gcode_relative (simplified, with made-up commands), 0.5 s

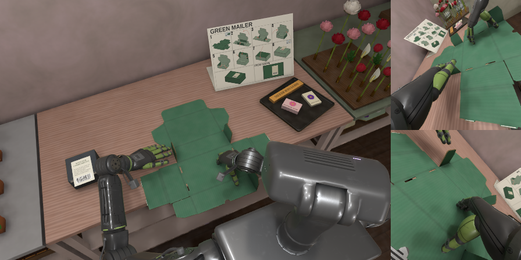R 383 -42 841, -7 -3 -100, 98 18 -8, 96, tips 15 -12 123, 21 106 124, 4 106 125, -13 107 121, -28 105 102. L 484 235 879, 4 -11 -99, -41 90 -12, 28, tips 55 -104 75, 26 -141 100, 5 -153 102, -18 -145 98, -39 -120 88. Base. Camera -68 207 1806, 58 -17 -80, -35 -93 -6

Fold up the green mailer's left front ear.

T1 G91 G1 X0.2 Y0.1 Z-0.1
T1 M100 (middle) -0.2 1.3 -0.2
T2 G91 G1 X-2.7 Y7.2 Z2.8 A-0.3 B-0.1 C0.0 S27.9
